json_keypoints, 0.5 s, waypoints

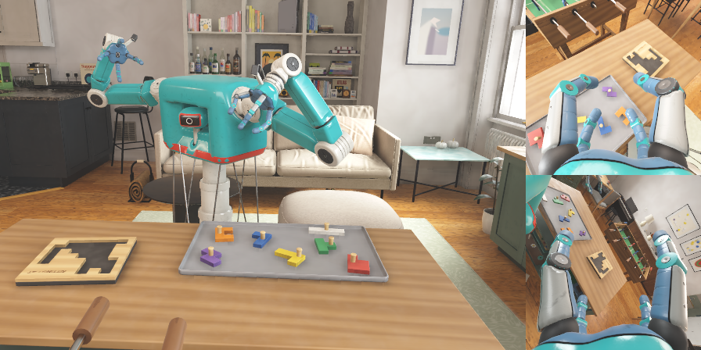R 312 -158 516, 33 90 -30, 94 -32 9, 126, tips 0 -73 123, 72 0 123, 0 72 123, -72 0 123. L 301 499 370, 76 1 -65, 52 -62 59, 67, tips 0 44 124, 36 0 124, 0 -36 124, -36 0 124. Base. Camera 1056 1312 533, -69 -67 -27, -70 71 2
{"right": {"points": [272.2, -265.3, 552.2, 242.7, -134.6, 510.0, 380.7, -181.1, 522.5], "thumb": [0.0, -72.6, 123.2], "index": [72.4, 0.0, 123.3], "middle": [0.0, 72.4, 123.3], "ring": [-72.4, 0.0, 123.3]}, "left": {"points": [210.3, 497.7, 447.7, 323.7, 471.9, 395.4, 278.9, 525.3, 343.8], "thumb": [0.0, 44.2, 123.6], "index": [35.9, 0.0, 123.6], "middle": [0.0, -35.9, 123.6], "ring": [-35.9, 0.0, 123.6]}, "base": [0.0, 0.0, 0.000]}

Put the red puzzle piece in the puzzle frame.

{"right": {"points": [272.6, -266.3, 551.0, 242.6, -135.2, 510.3, 380.7, -181.5, 521.9]}, "left": {"points": [195.6, 564.1, 375.5, 301.8, 578.7, 315.8, 266.8, 589.4, 278.8], "thumb": [0.0, 21.1, 122.7], "index": [21.7, 0.0, 122.8], "middle": [0.0, -21.7, 122.8], "ring": [-21.7, 0.0, 122.8]}, "base": [0.6, 0.0, 0.000]}
